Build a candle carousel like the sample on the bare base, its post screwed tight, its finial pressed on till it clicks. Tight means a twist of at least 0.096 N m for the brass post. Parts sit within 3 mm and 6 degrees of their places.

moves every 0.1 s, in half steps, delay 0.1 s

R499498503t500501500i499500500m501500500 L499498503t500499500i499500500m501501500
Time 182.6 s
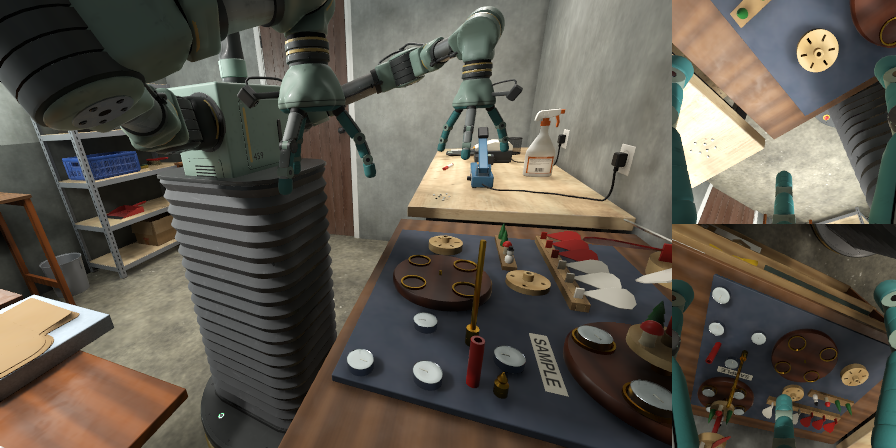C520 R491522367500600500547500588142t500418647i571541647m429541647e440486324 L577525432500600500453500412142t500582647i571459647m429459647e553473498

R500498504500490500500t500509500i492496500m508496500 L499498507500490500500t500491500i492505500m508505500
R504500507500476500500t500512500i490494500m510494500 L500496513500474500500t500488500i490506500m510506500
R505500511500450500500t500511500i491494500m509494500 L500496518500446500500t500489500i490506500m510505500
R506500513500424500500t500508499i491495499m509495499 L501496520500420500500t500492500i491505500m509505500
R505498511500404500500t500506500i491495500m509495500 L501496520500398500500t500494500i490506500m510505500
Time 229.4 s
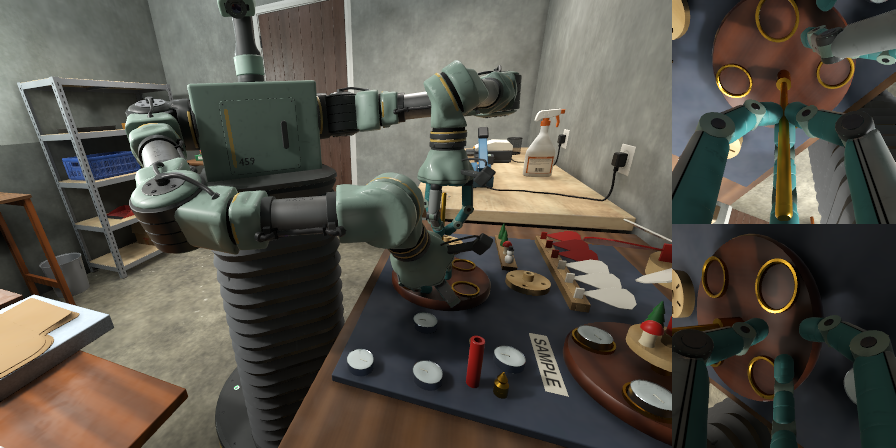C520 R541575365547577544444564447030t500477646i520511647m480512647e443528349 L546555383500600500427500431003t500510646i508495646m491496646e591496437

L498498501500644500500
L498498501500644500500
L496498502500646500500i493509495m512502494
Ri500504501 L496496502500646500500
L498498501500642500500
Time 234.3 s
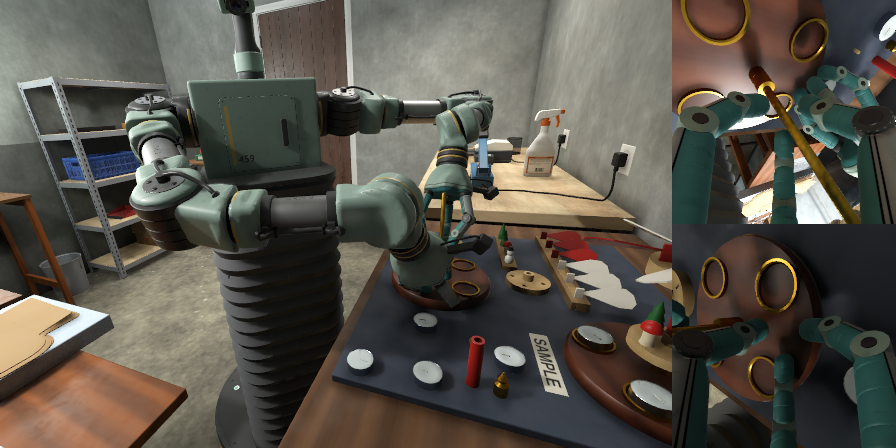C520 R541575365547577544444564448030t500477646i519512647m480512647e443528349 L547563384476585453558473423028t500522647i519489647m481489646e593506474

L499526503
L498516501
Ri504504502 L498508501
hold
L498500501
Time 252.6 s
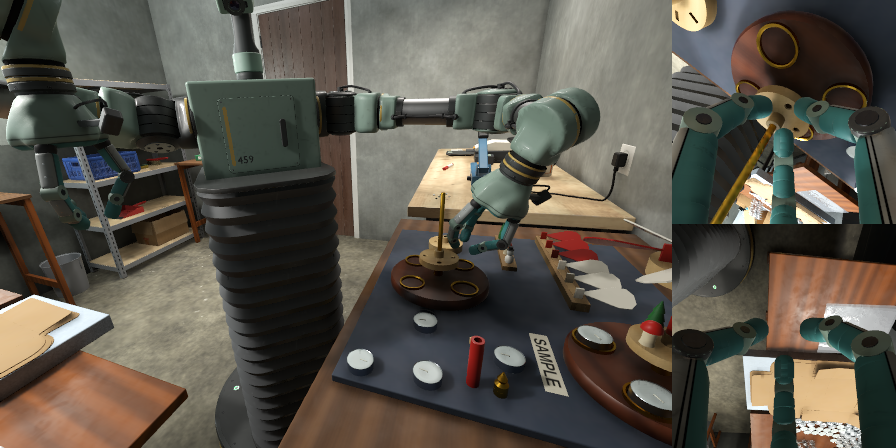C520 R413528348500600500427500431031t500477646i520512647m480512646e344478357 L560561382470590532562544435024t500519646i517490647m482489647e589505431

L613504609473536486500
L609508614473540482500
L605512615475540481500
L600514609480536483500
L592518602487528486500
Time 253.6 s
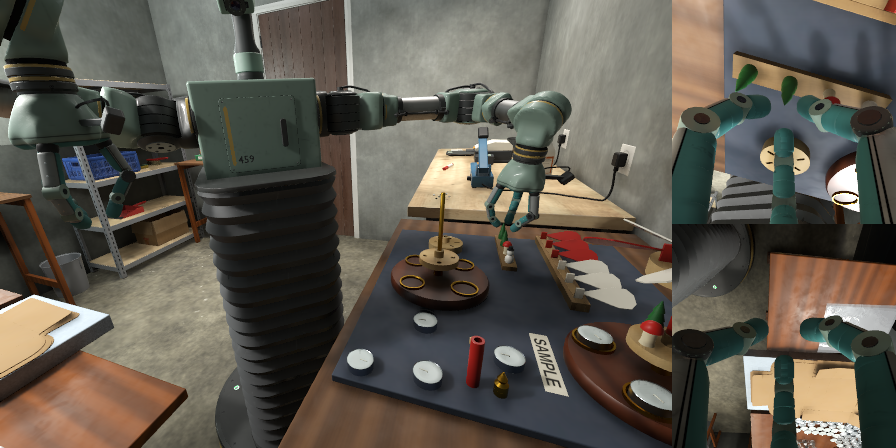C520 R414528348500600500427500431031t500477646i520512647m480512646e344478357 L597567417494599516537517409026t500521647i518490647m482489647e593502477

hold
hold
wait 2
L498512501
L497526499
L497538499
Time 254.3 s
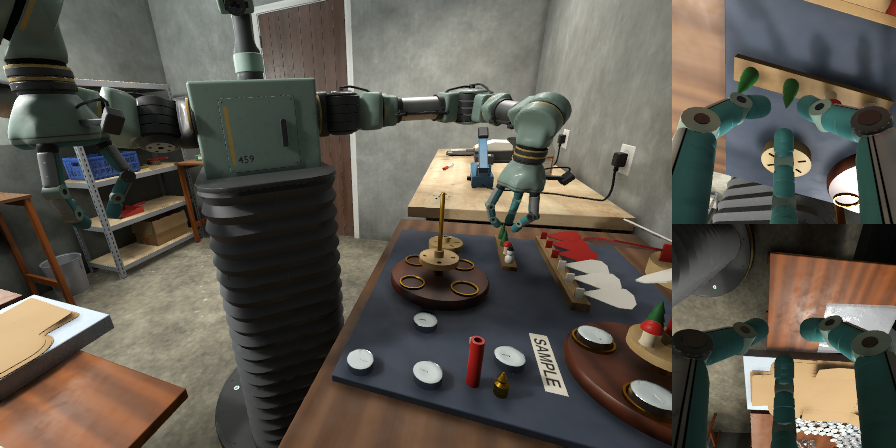C520 R414528348500600500427500431031t500477646i520512647m480512646e344478357 L597568417494599516537517409026t500521647i518490647m482489647e593502477

L498540501
L498538501
L499534503
hold
L498510501
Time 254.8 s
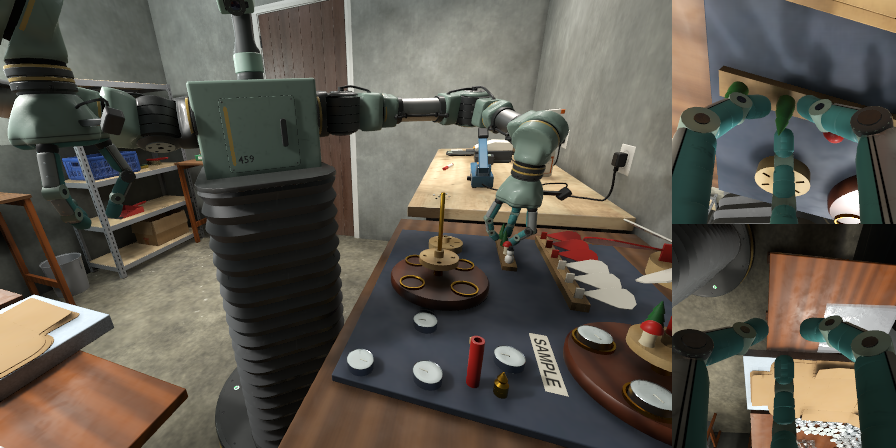C520 R414528348500600500427500431031t500477646i520512647m480512646e344478357 L597576416494598516537517409026t500521647i518490647m482489647e593503476

hold
Lt500496500i496502500m504503500
Lt500495500m505503500
Lt500495500i496502500m505503500
Lt500495500i496503500m506503499
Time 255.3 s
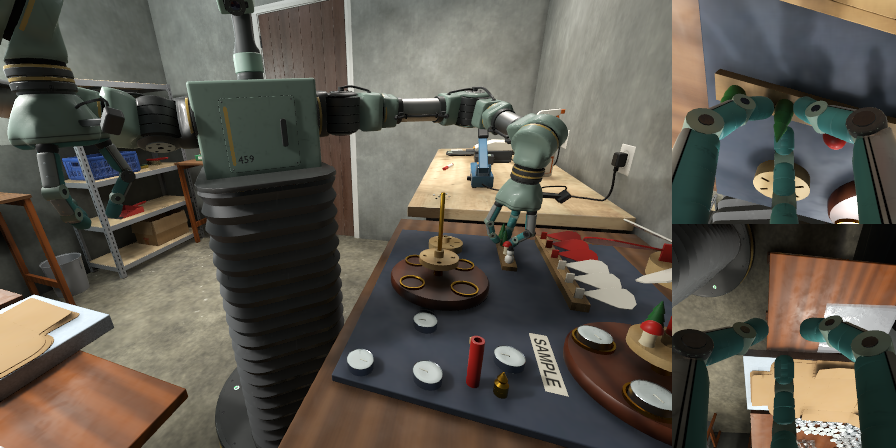C520 R414528348500600500427500431031t500477646i520512647m480512646e344478357 L597577416494599516537517409018t500517647i515491647m485492647e593504476

Lt500495500i496503500m506503499
Lt500495500i495503500
Lt500498499i497501499m503501499
Lt500496497i493504496m507504496
Lt500495497i492504495m508505495
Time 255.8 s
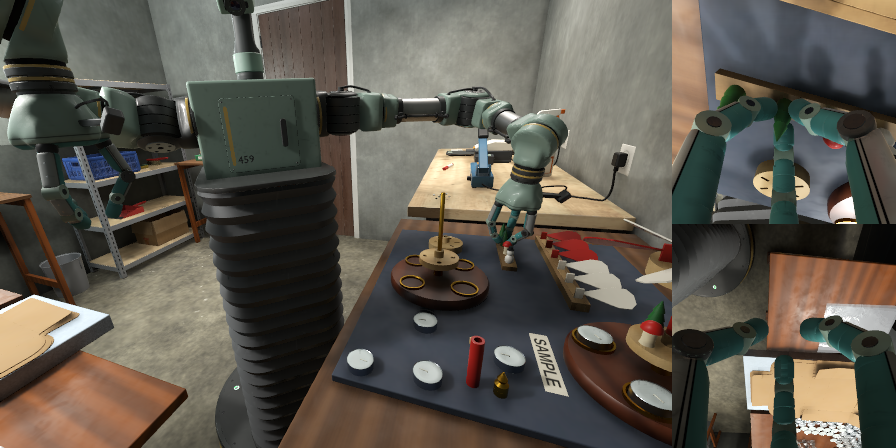C520 R413528348500600500427500431031t500477646i520512647m480512646e344478357 L597577416494599516537517408012t500513647i513493648m488493647e593503476

hold
Lm507504496
hold
hold
L498480501
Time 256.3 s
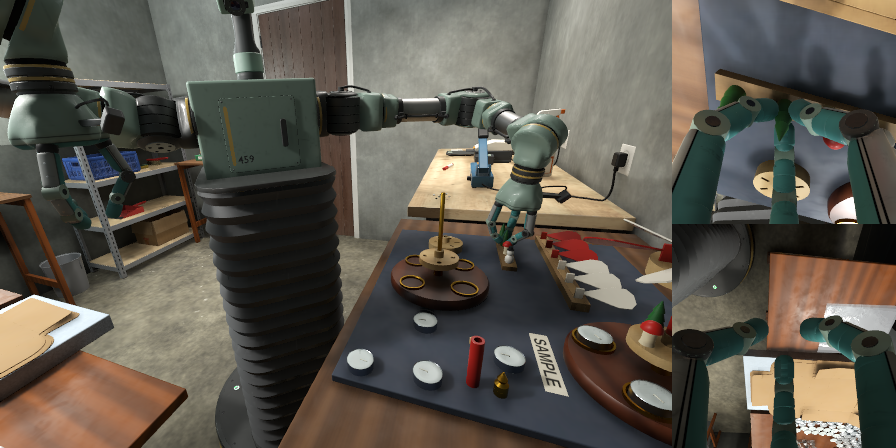C520 R414528348500600500427500431031t500477646i520512647m480512646e344478357 L597577416494599516537517409011t500513647i512493647m489494646e593504476

L496464502
L492446493
L481436480
L462434450
L443434421
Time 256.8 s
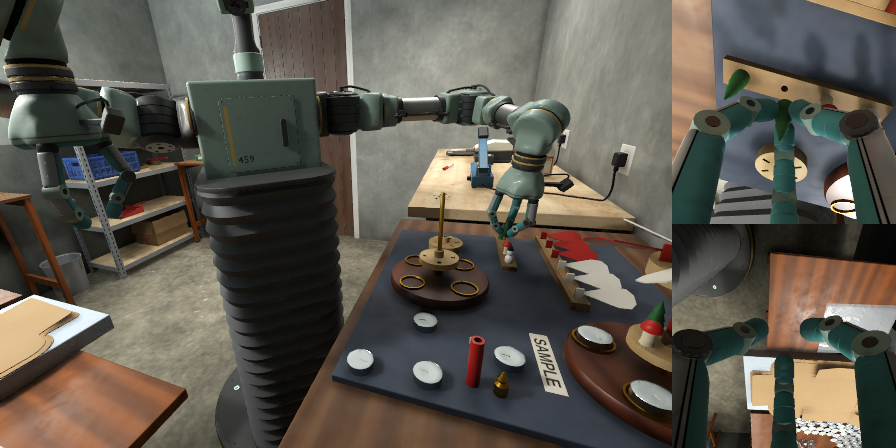C520 R414528348500600500427500431031t500477646i520512647m480512646e344478357 L596569415494599516537517409011t500513647i512493647m489494646e593502476

Re500500500 L428442397500502500500e507484392
L420450386502506499500e503482374
L413458382502522499500e495478362
L410462384504540500500
L403466387504558500500
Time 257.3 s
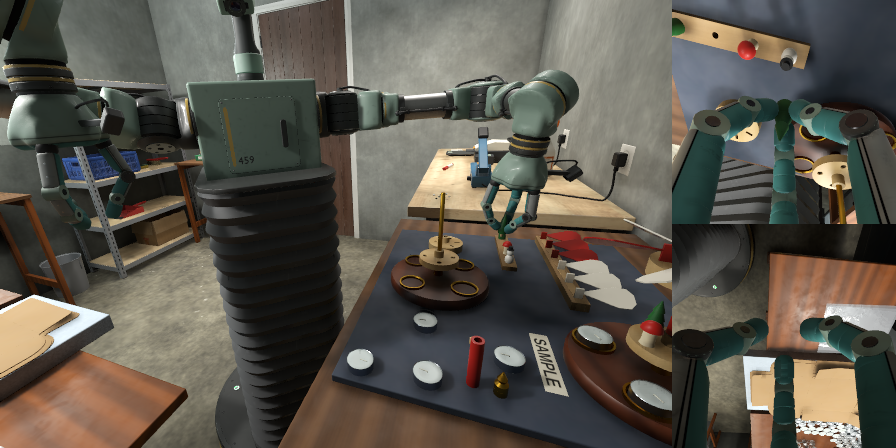C520 R414528348500600500427500431031t500477646i520512647m480512646e344478357 L581559393495598517530518406011t500513647i512493647m489494646e594499456

L397472394506566499500
L385480407507570501500
L376492425509568500500
L374508461507556501500
L384524499507542501500
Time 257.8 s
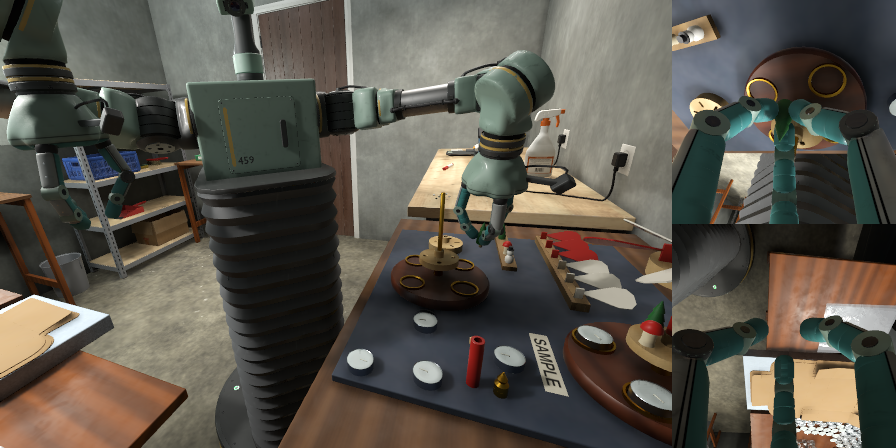C520 R413528348500600500427500431031t500477646i520512647m480512646e344478357 L558555373505597523485523404011t500513647i512493647m489494646e587494426

L412528525
L442526533
L472516525
hold
hold
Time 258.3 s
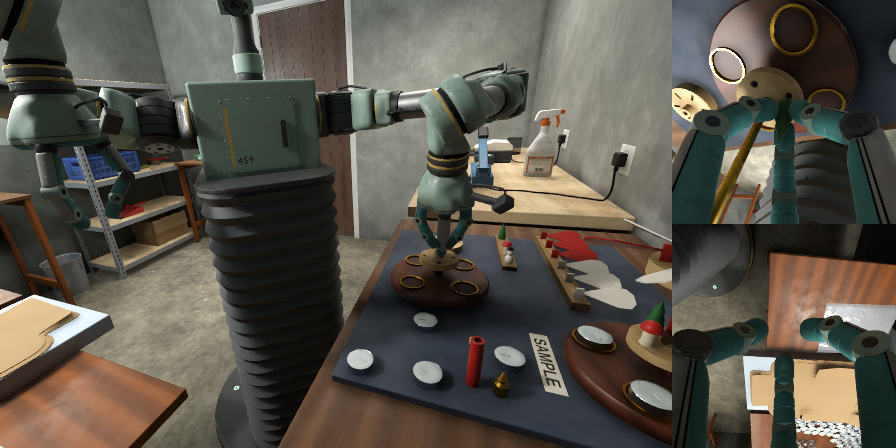C520 R413528348500600500427500431031t500477646i520512647m480512646e344478357 L544560376508597524472525407011t500513647i512493647m489494646e583497417

L499498503
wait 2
L499504503
L499512503
L499518503500502500500
L499518503
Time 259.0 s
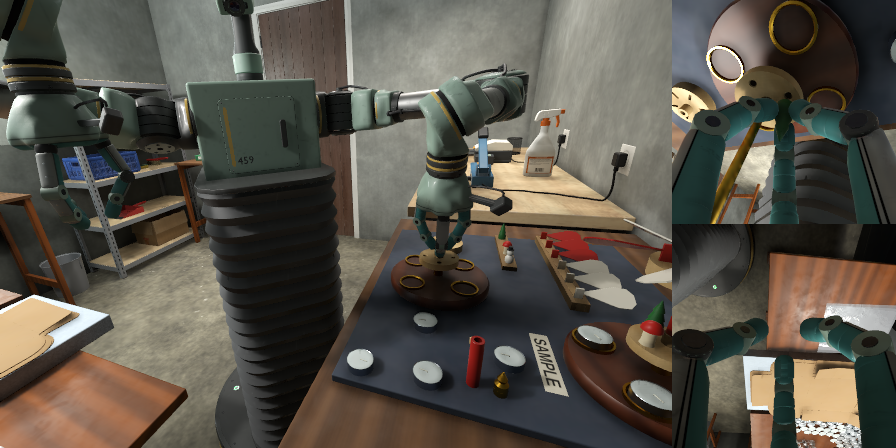C520 R413528348500600500427500431031t500477646i520512647m480512646e344478357 L543561376507597524472525407011t500513647i512493647m489494646e583498417

L499514503
L499512503
hold
hold
hold
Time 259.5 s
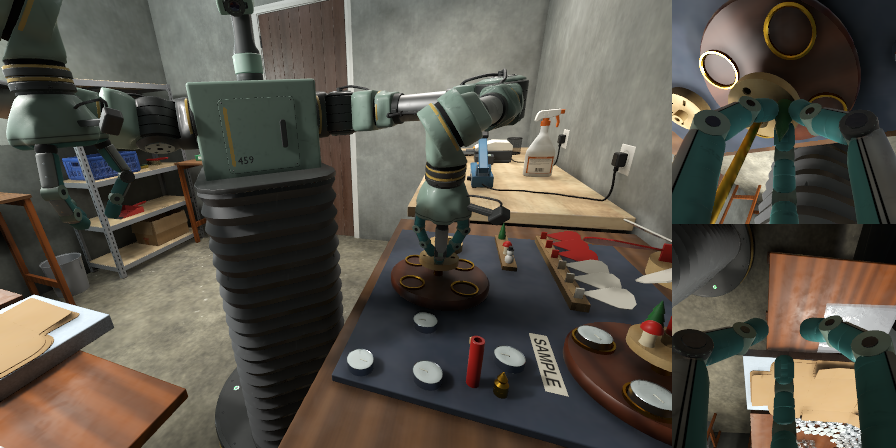C520 R413528348500600500427500431031t500477646i520512647m480512646e344478357 L543564377508597524471525408011t500513647i512493646m489494646e583500417

hold
Lt500497499i497502499m503502499
Lt500499500i499500500m501500500
Lt500502500i501499500m499499500
Lt500503500i502499500m498499500
Lt500504499i503498499m497498499
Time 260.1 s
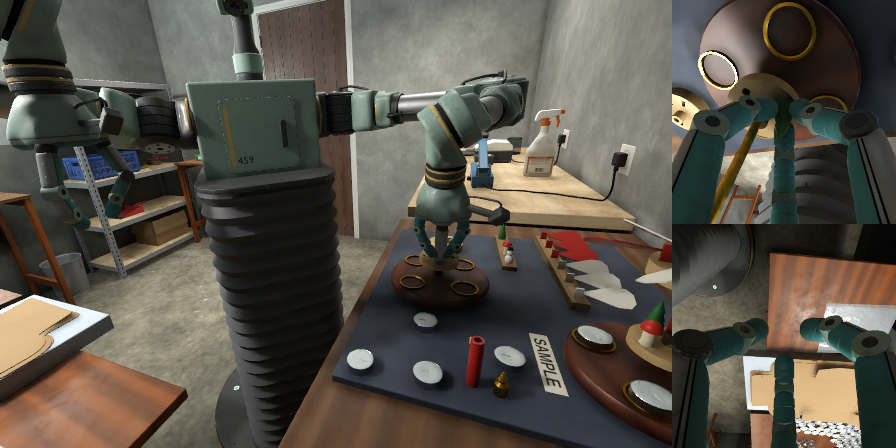C520 R413528348500600500427500431031t500477646i520512647m480512646e344478357 L543565377508597524471525408013t500514647i513493647m488493647e583500417

Lt500506500i505497500m494497500
Li504498500m495497500
Lt500503500
Li501499500
hold
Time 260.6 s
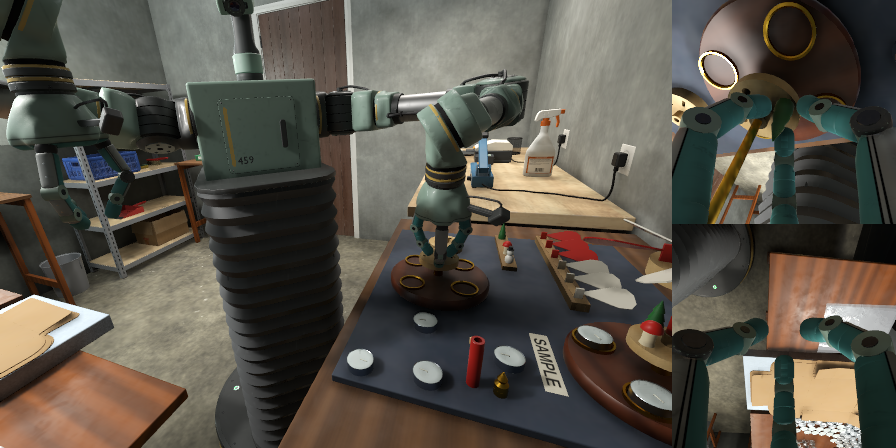C520 R413528348500600500427500431031t500477646i520512647m480512646e344478357 L543565377508597524471525408025t500521647i518490647m482490647e583500417

L499496503
hold
L501488502
L499476498
L500460491
L503442483
L523428473
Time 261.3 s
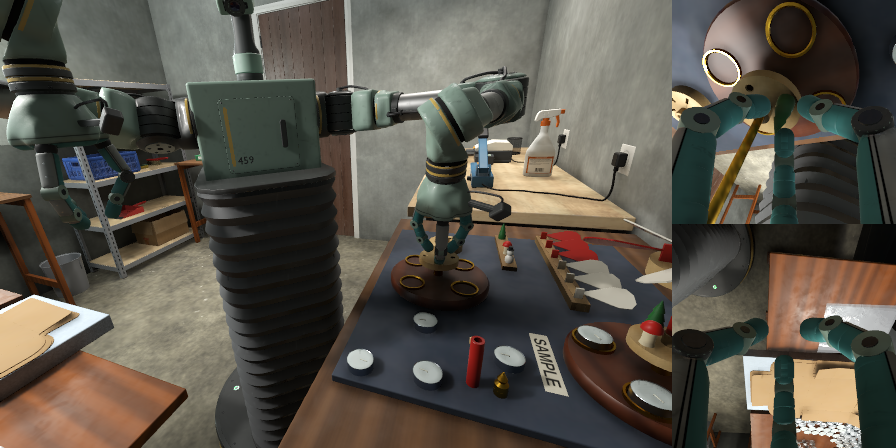C520 R413528348500600500427500431031t500477646i520512647m480512646e344478357 L543562376508597524471525408026t500521646i518489647m482490647e583498417

L557422466
L591432480
L618450514
L627474554498498501500
L624496586
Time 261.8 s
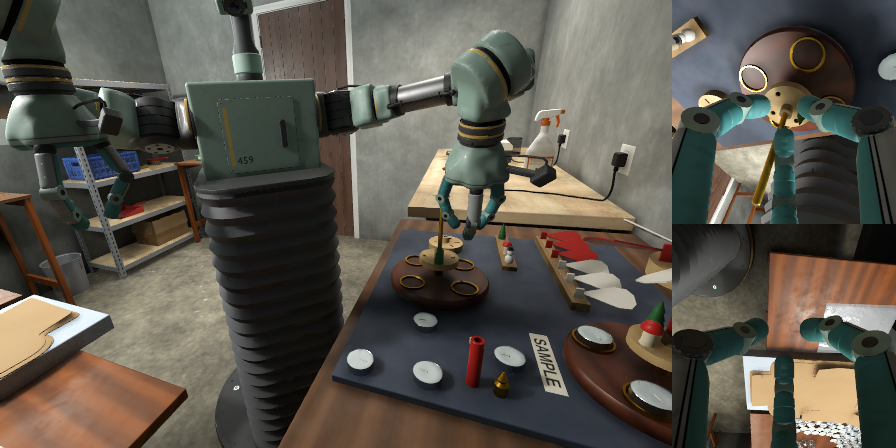C520 R413528348500600500427500431031t500477646i520512647m480512646e344478357 L555548371507597524471525408026t500521646i518489647m482490647e583488420

L613512609491488500500
L604524621482472500500
L595532627473456504500
L590538630468442507500
L585542632465434510500
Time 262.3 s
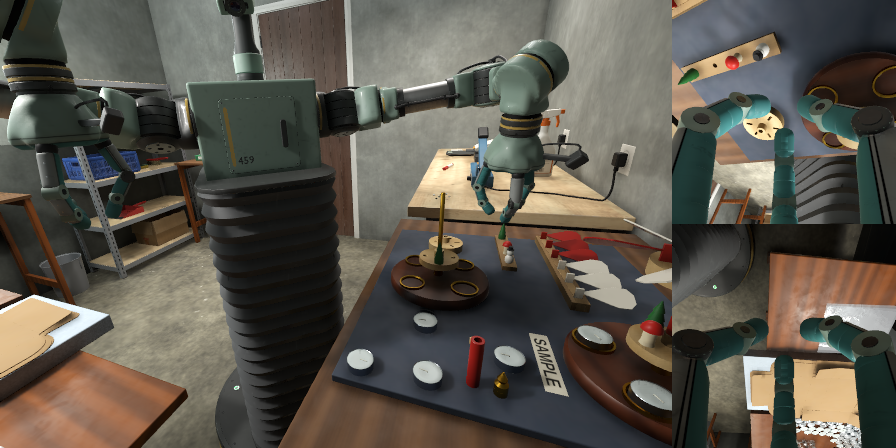C520 R413528348500600500427500431031t500477646i520512647m480512646e344478357 L579551392504599517483517403026t500521646i518489647m482490647e593492451

L583544633465430515500
L577546630468436516500
L569550622474446515500
L555548602481462511500
L535544576490478507500
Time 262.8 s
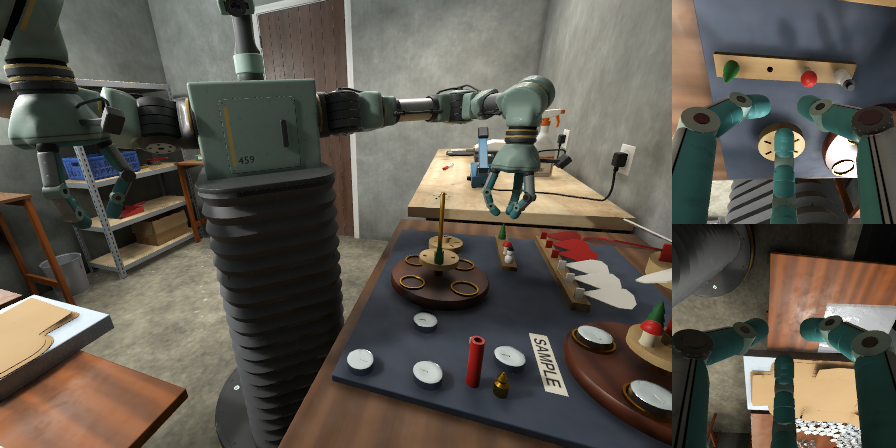C520 R414528348500600500427500431031t500477646i520512647m480512646e344478357 L596560418491599492528494404026t500521646i518489647m482490647e589503492

L518532547
L507518523
hold
hold
hold
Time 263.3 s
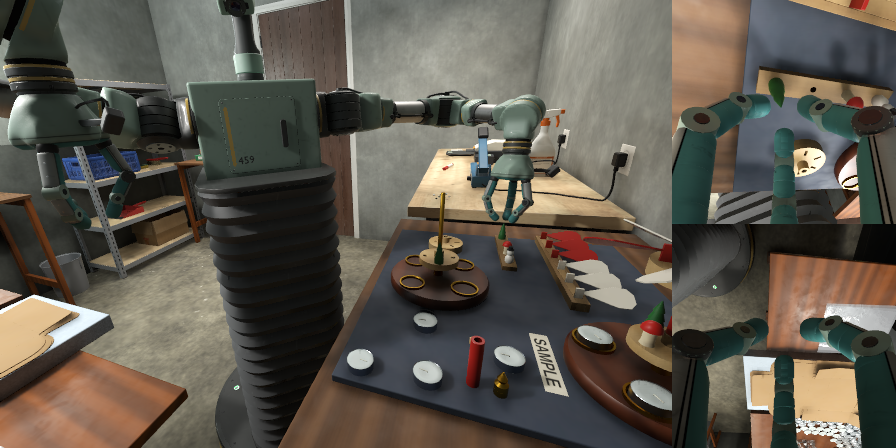C520 R414528348500600500427500431031t500477646i520512647m480512646e344478357 L601567428489598486537491408026t500521646i519489647m482490647e584505502

hold
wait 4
L497510499
L497524499e502506495
L497538499e503512492
L498540501e505506491
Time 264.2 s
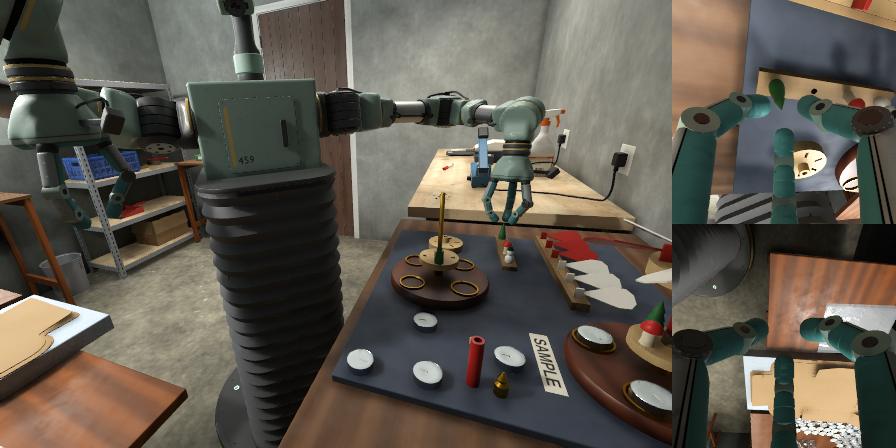C520 R414528348500600500427500431031t500477646i520512647m480512646e344478357 L601569427489599487537491407026t500521646i519489647m482490647e584505502

L498538501e503506492
L496532502e504500494
L498520501
hold
hold
